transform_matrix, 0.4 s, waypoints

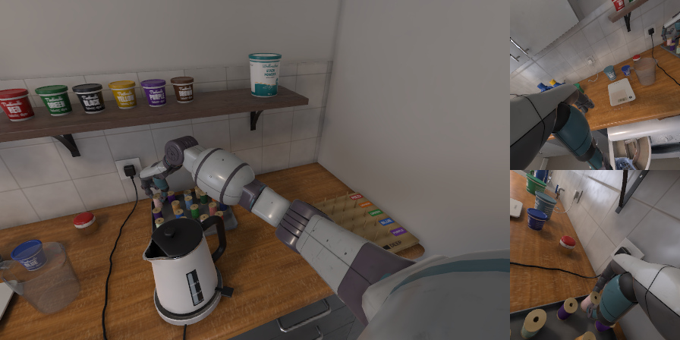R 900 -223 80, 9 5 -99, 86 50 10, 11, tips 22 37 153, 23 81 154, 9 55 90. L 448 455 327, 0 0 -100, -100 0 0, 119, tips 21 14 152, 30 -130 154, 6 -130 154. Base. Head -39 32. Camera 120 -57 631, 66 -54 -52, -64 -77 0
right matrix: -0.504 0.859 0.094 0.900 0.864 0.502 0.045 -0.223 -0.008 0.104 -0.995 0.080; gripper: 0.011; thumb: 0.022 0.037 0.153; index: 0.023 0.081 0.154; middle: 0.009 0.055 0.090
left matrix: 0.000 -1.000 0.000 0.448 -1.000 0.000 0.000 0.455 0.000 0.000 -1.000 0.327; gripper: 0.119; thumb: 0.021 0.014 0.152; index: 0.030 -0.130 0.154; middle: 0.006 -0.130 0.154
base: 0.000 0.000 0.000
head: -0.689 0.551

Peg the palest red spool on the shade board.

right matrix: -0.455 0.886 0.091 0.871 0.891 0.453 0.045 -0.258 -0.002 0.101 -0.995 0.115; gripper: 0.000; thumb: 0.022 0.045 0.150; index: 0.024 0.072 0.153; middle: 0.009 0.055 0.084
left matrix: 0.000 -1.000 0.000 0.447 -1.000 0.000 0.000 0.455 0.000 0.000 -1.000 0.326
